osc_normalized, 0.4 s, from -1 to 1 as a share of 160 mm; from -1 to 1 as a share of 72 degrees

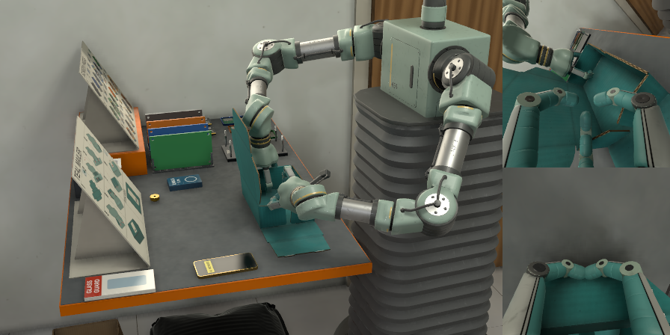R 466 -134 6, -9 -7 -99, -83 55 4, 5, tips 0 -9 129, 6 1 128, -14 10 131. L 472 71 94, -5 -95 -30, -86 20 -48, 25, tips 0 21 132, 18 -10 133, -18 -11 132. Base. Camera 993 1624 887, -24 -88 -40, -96 28 -3

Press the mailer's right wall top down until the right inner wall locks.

[0.000, 0.000, 0.000, 0.000, 0.000, 0.000, 0.94, 0.000, 0.000, 0.000, 0.000, 0.000, 0.000, 0.000, 0.000, 0.000, -0.002, 0.000, -0.043, 0.000, 0.000, 0.000, 1.00, 0.000, -0.088, -0.050, -0.110, 0.061, -0.086, 0.107, 0.064, -0.080, 0.000, 0.000, 0.000]
